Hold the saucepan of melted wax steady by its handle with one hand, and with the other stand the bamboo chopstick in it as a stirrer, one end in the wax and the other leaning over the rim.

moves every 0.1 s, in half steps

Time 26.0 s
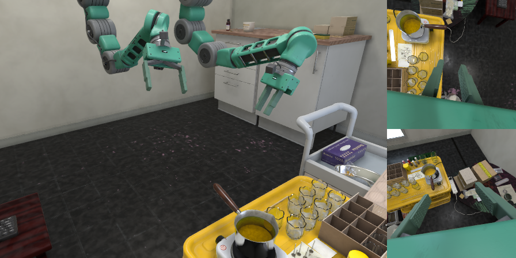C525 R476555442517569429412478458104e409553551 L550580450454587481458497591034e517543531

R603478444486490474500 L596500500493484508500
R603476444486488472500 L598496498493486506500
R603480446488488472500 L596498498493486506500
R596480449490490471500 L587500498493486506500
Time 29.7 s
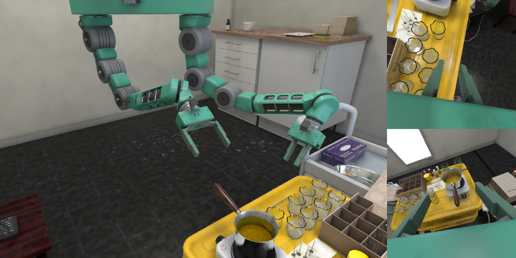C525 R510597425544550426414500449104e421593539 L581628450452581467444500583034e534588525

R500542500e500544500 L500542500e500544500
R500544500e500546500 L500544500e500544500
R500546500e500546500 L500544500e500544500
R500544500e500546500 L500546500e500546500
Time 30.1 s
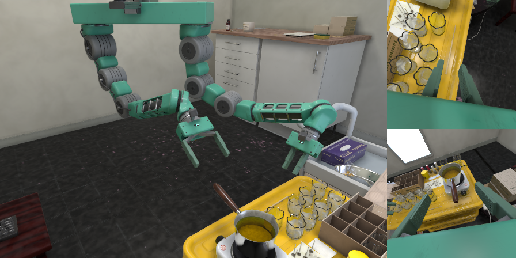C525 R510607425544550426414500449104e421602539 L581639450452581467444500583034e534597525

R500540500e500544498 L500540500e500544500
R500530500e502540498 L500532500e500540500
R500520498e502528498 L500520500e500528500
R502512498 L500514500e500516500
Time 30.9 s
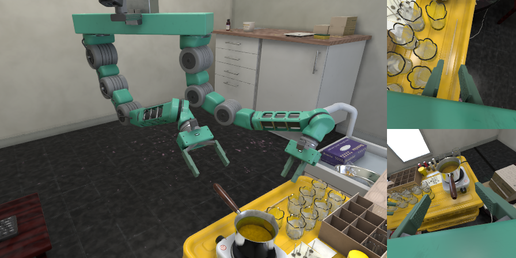C525 R511615425544550426414500449104e421611538 L581646450452581467443500582034e534606525

R506522491 L488528490505498495500
R510538481500498500500 L479550486508498490500
R515546474 L474564483510498488500
R520556469500498498500 L476576483509498486500
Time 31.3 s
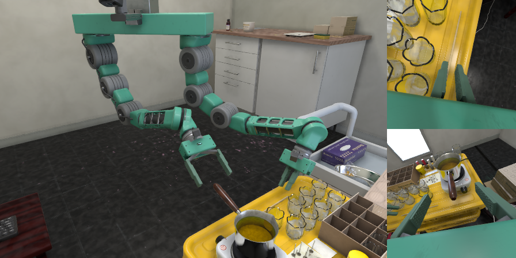C525 R513621421545550426414500448104e422609537 L577655447457585470442499582018e531609525

R525552464 L481576486507498486500
R524546466500498500500 L490564490504498491500
R521532471 L495546495
R517522476 L500530498
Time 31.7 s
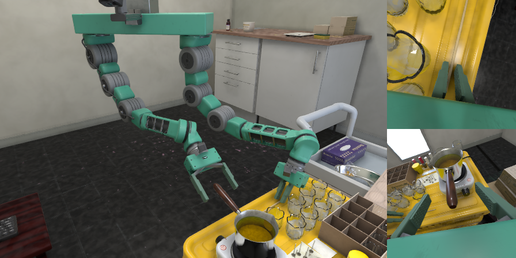C525 R517630414546550426415500447104e426604532 L574668445463589473441500581016e527613525

R512518481 L500522500
R506508491 L500512500
R501504496
hold
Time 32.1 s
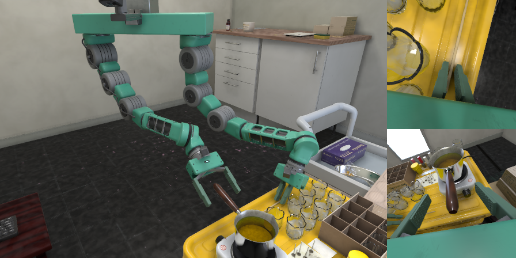C525 R519633412546550426415500447104e427600530 L574670445463589473441500581016e527613525

hold
hold
R501502496500500500460 L500512500502500498492
R505502493500500500460 L500512500502500498492
R506502491500500500460 L500512500500500500492
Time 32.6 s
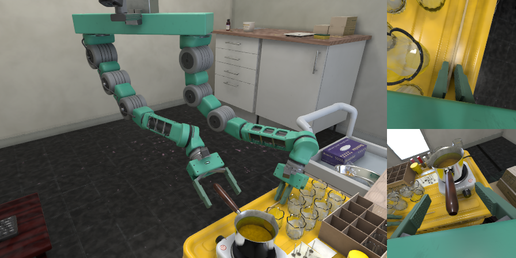C525 R519633411546550426415500447104e428600529 L574670445463589473441500581016e527613525

R506502491
R506504491
R506504489500500500460 L500514500
R506502489500500500460 L498512500500500500488
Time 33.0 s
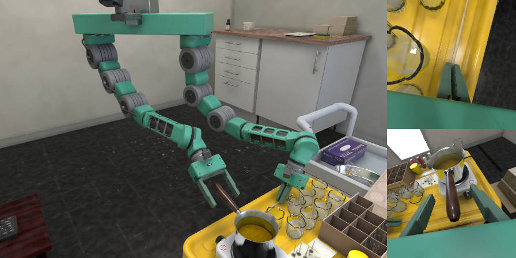C525 R521634409546550426415500447077e429596527 L574670445463589473441500581006e527613525

R504502491500500500460 L498508498
R503502495500500500460 L498494498
R500502498500500500460 L499474496500500498500
R500500500500500500460 L502440489496502493500
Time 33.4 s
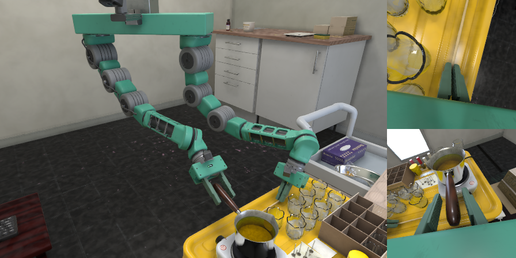C525 R521634408546550426415500447041e430594526 L574667445464589473441501581005e527613525

R500500500500500500460 L508416480495506485500
R500500500500500500464 L510402469491508477500
L512398459488510472500
L511400453487512468500
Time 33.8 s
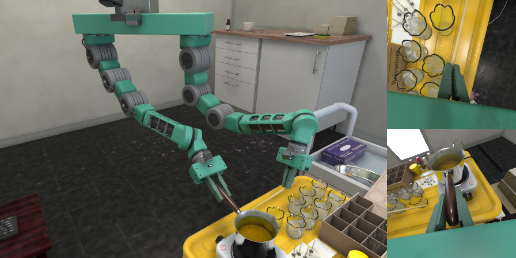C525 R521634408546550426415500447020e430594526 L576646438478592468448516584004e526610524

L508410451487512466500
L507412447486512464500
L505418448487512466500
L501422445485512466500
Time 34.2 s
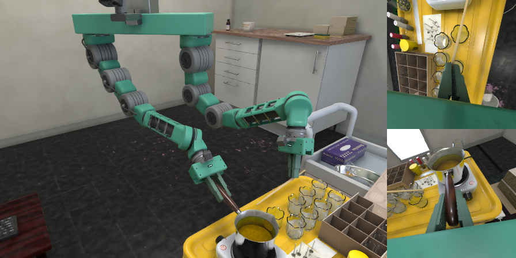C525 R521634408546550426415500447020e430594526 L577631429495592462460533585004e524607520

L498426443485512466500
L494430440487512466500
L488430435486512464500
L481438430484510464500
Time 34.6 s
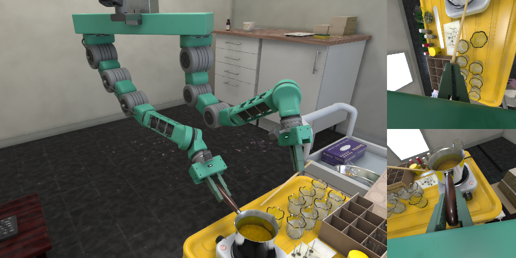C525 R521634408546550426415500447019e430594526 L576616416513587452478549584004e522605516

L475446428485510466500
L464462426485512468500
L454478428488512470500
L456496446491508477500
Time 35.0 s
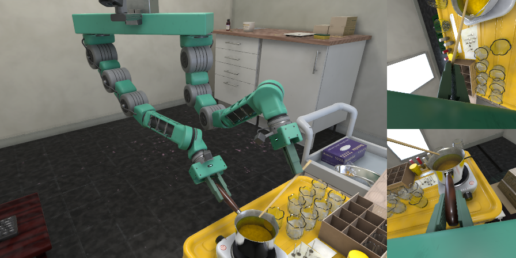C525 R521634408546550426415500447019e430594526 L568607399530576442499561579004e517606512

L464504467493504485500
L481506486
hold
hold
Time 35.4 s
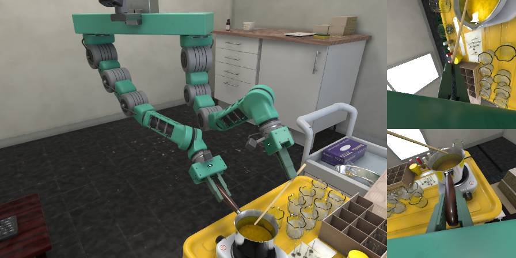C525 R521634408546550426415500447019e430594526 L564608396532573440503563578004e514607512

L500500500500500500500
hold
L496510499
L489526496
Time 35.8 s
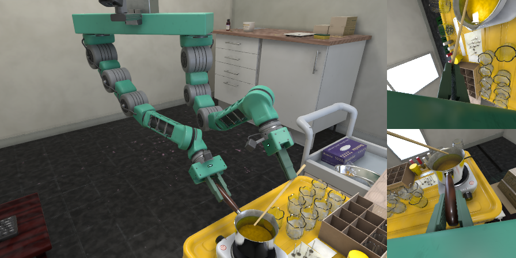C525 R521634408546550426415500447019e430594526 L564609396532573440503563578004e514607512

L482544492500500498500
L475556487
L473558487
L475556489
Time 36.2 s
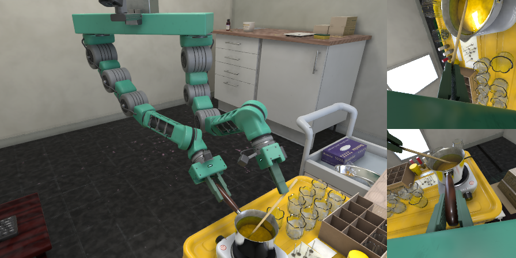C525 R521634408546550426415500447019e430594526 L559620394533573440503563578004e511611515

L480544490
L486530493
L493516495
hold
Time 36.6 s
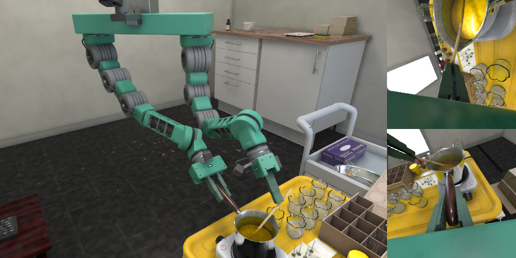C525 R521634408546550426415500447019e430594526 L556626392533572439503563577004e510613516

hold
hold
hold
L500500502502500500514
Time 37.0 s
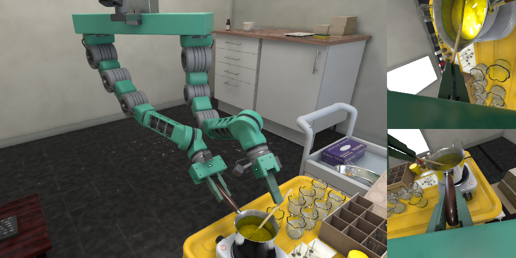C525 R521634408546550426415500447019e430594526 L556626392533573439503563577004e510613516

hold
L500502500
hold
hold
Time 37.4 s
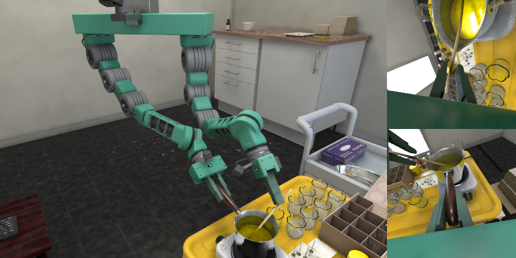C525 R521634408546550426415500447019e430594526 L556626393533573440503563578020e510613516

hold
L498496502
L498486511
L496474521
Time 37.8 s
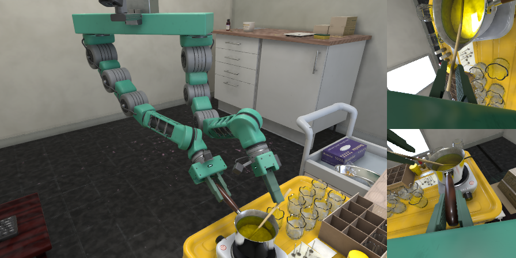C525 R521634408546550426415500447019e430594526 L556624394533573440503563578020e510613516

L506456538
L519442549
L536436554
L547444549
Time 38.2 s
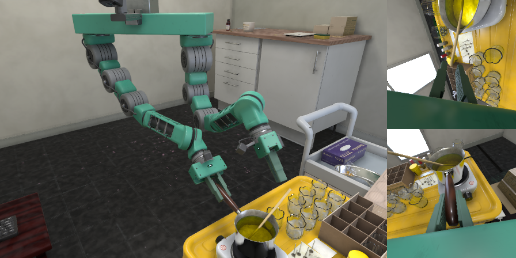C525 R521634408546550426415500447019e430594526 L561613404533573440503563578020e510612519

L544458536
L534472524
L517488511
L505496505
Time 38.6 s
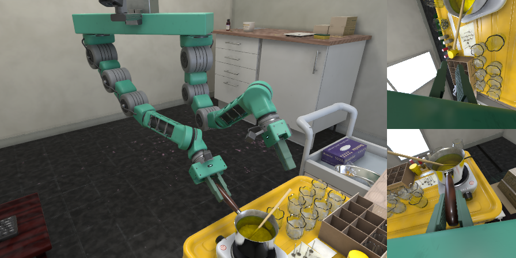C525 R521634408546550426415500447019e430594526 L567608408533573440503563578020e513611520

L500500500
hold
hold
R500500500500500500523
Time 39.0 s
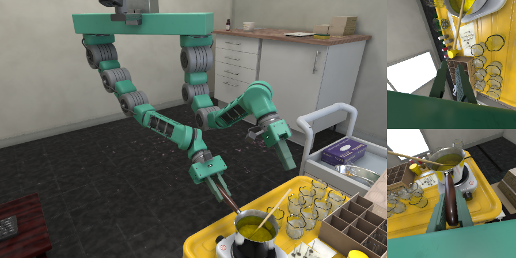C525 R521634408546550426415500447019e430594526 L567608408533573440503563578020e513611520

hold
hold
hold
hold
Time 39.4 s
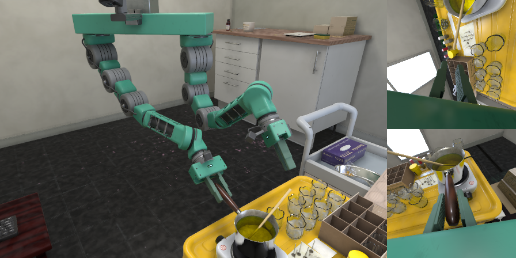C525 R521634408546550426415500447025e430594526 L567608408533573440503563578020e513611520

hold
hold
hold
R497496505
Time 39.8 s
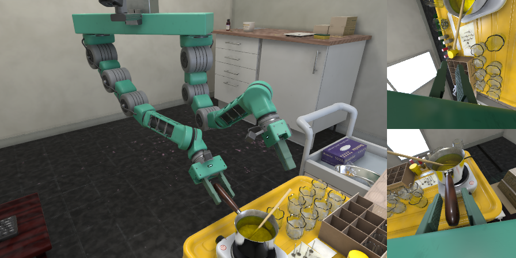C525 R521634408546550426415500447043e430594526 L567608408533573440503563578020e513611520

R493488514
R483478528
R475466544
R466460554
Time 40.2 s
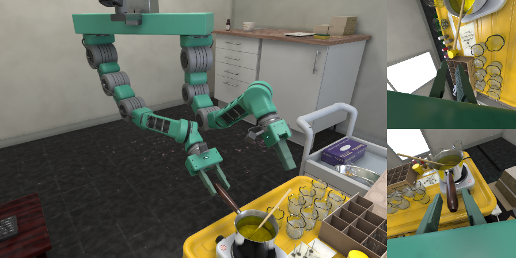C525 R517629415546550426415500447043e426602531 L567608408533573440503563578020e513611520

R465456558
R469460549
R479470535
R488482521
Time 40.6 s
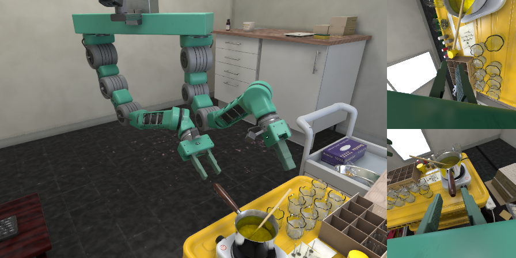C525 R512622423546550426415500447043e421611538 L567608408533573440503563578020e513611520

R496492509
hold
hold
hold
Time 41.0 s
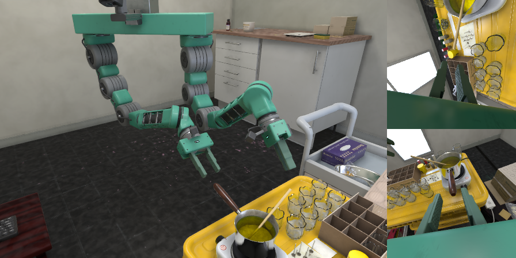C525 R511621425546550426415500447043e420612539 L567608408533573440503563578020e513611520

hold
hold
hold
hold
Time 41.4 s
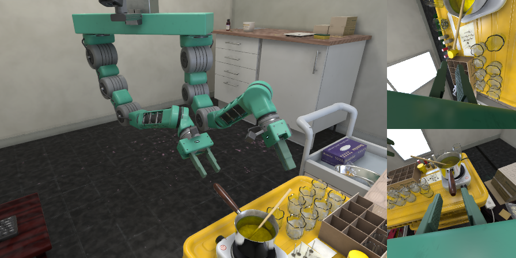C525 R511621425546550426415500447043e420612539 L567608408533573440503563578020e513611520

hold
hold
hold
hold
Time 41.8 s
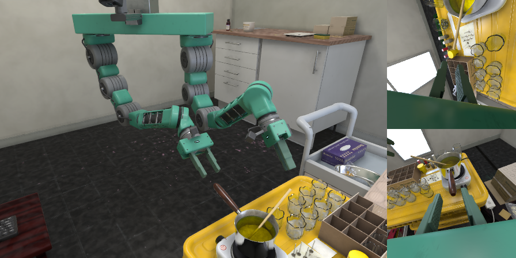C525 R511621425546550426415500447043e420612539 L567608408533573440503563578020e513611520

hold
hold
hold
hold
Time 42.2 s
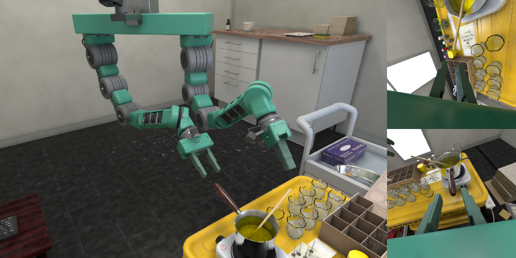C525 R511621425546550426415500447043e420612539 L567608408533573440503563578020e513611520

done
